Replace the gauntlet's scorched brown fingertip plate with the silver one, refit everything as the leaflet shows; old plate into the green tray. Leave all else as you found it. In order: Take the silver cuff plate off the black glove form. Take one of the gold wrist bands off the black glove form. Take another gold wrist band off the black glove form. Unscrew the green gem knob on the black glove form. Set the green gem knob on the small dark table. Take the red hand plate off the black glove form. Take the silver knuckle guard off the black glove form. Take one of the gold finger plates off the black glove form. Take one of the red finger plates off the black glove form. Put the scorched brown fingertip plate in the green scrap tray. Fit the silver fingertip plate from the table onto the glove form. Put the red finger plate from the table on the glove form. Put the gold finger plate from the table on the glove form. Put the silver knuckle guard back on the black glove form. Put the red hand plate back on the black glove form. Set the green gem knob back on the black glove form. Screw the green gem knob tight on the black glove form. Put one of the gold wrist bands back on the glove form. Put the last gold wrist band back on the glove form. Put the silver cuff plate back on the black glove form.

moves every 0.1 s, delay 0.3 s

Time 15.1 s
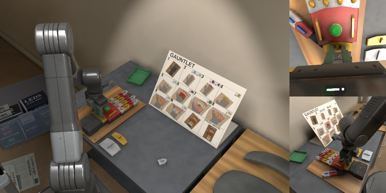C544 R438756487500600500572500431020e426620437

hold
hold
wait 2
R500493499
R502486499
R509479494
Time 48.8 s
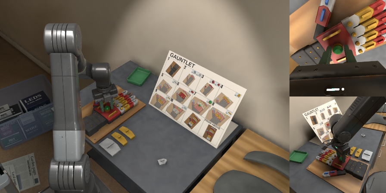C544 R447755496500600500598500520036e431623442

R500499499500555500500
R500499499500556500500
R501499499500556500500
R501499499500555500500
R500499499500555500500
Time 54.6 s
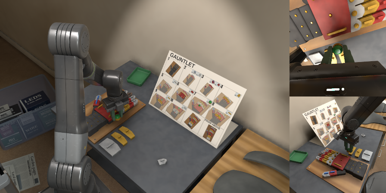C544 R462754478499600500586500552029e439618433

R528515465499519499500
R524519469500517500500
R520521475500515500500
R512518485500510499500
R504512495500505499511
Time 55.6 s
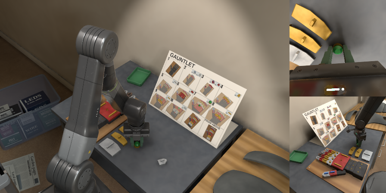C544 R484769452500600500600500502040e458623436

hold
hold
R499500500
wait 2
R500499499
hold
R499497499
R499488499
R498478501500502500540
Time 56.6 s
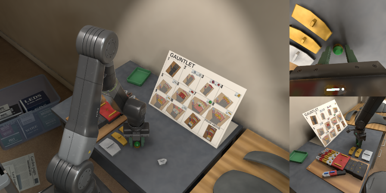C544 R484769452500600500600500502040e458623436

R490473511500507500540
R481472522500511500540
R474473530500514500540
R471475534500516500540
R470477536500516500539
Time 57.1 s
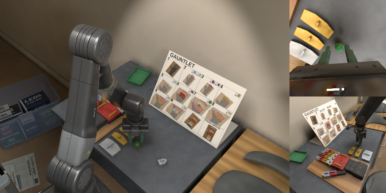C544 R481760455500600500600500496040e450617428

R469478536500516501500
R469479536500516501500
R469479537501516500500
R469482537501515500500
R469488536500515501500
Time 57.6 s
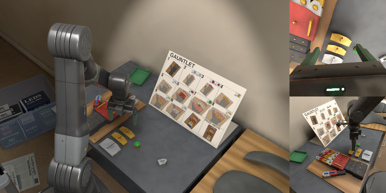C544 R465747474500600500594500467102e438614425

R473504531500515501500
R479520525501514501500
R488532515501512500500
R495536506500511500500
R498528501500507501500
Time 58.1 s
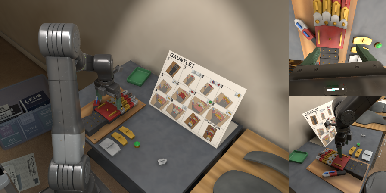C544 R449743493500600500581500441102e431618434

R500515499
R500505498501500500500
hold
R500499499
R501499499500500500460
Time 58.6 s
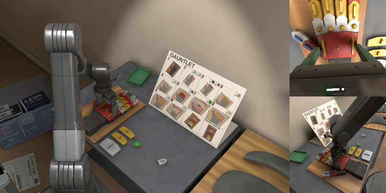C544 R447757496500600500572500431102e431624443

R501499499500500500460
R500499499500500500460
hold
R500500499500500500460
R500500499500500500490
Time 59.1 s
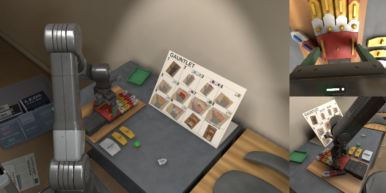C544 R447757496500600500572500431102e431624443

R500500499500500500490
R500500499500500500490
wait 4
R500493499
R502486498
R511478494
R523475489
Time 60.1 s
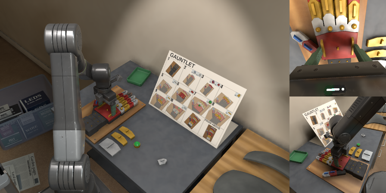C544 R447756496500600500572500431087e430623442

R536482484
R545493481
R549502479
R549507479
R547516480
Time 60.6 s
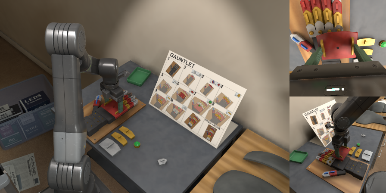C544 R461747490500600500572500431087e438618434

R542524482
R530532487
R517535492
R507527496
R502515498501500500511
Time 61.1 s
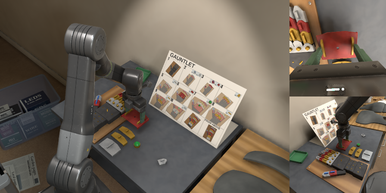C544 R484757481499600500572500431087e451623439

R500506499
hold
hold
hold
hold
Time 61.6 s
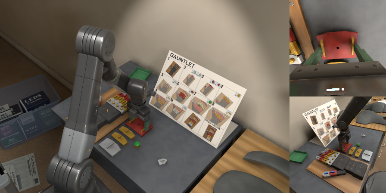C544 R486766480499600500572501431098e455628444

R498487500
R495475503500500500512
R486468511
R477467519
R469470526
R465476529
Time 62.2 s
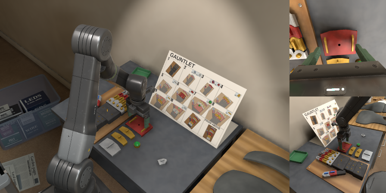C544 R483757482500600500572501431098e451623439

R463481531500500500500
R464486531
R467498528
R472511523
R481524515
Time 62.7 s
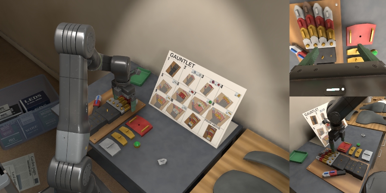C544 R465745499500600500572500431110e439621438

R491530507
R498524501
R500514499
hold
hold
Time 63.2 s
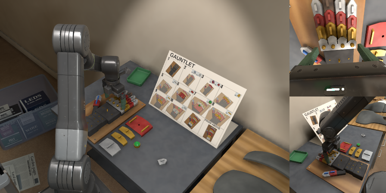C544 R456756506500600500572500431110e436628448

R500499499
R500499499500500500460
R500499499500500500460
R500499499500500500460
R500499499500500500460
R499499499500500500490
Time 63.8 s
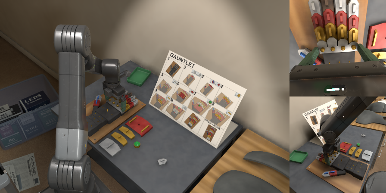C544 R456758506500600500572500431106e436628449

R500499499500500500490
R500499499500500500490
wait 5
R500492499
R501485497
R509482489
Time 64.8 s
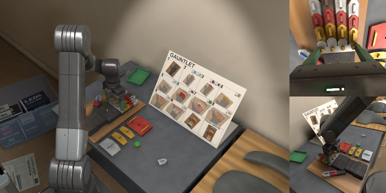C544 R456758506500600499572500431097e436629450

R520483478
R530489469
R536498462
R538503460
R539505460
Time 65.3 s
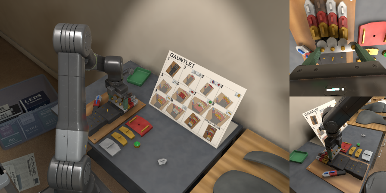C544 R464750498500600500572500431097e439623441

R539506460
R538505460
R538505460
R538506460
R538508461500500499500
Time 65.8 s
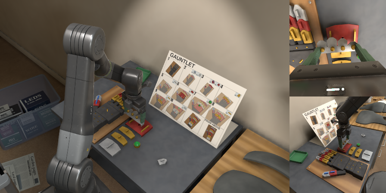C544 R485753477499600500572500431097e451620434

R537511462
R531518468
R524523475
R513521486
R504514495500500500511
